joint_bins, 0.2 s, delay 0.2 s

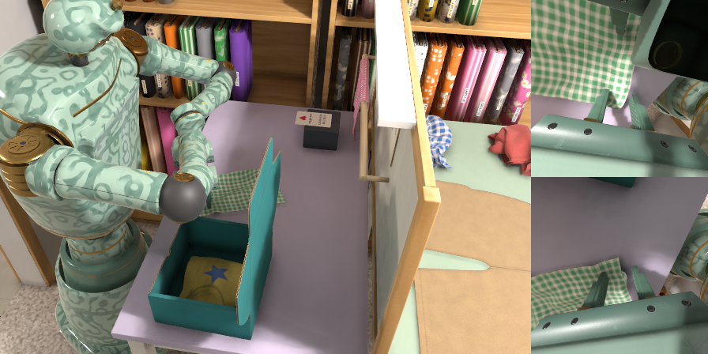R joints 100 9 -111 117 -126 81 156, 332 15 24, -1 6 -100, -93 -37 -1, 42. L joints 68 38 -87 140 96 -117 71, 299 111 23, 4 -6 -100, -93 -38 -2, 36. Torso joints 250. Base. Camera 663 -865 944, -12 74 -66, 99 16 0

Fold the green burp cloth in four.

133 129 132 131 132 132 126 97 140 131 131 133 143 127 127 84 128 128 128 128
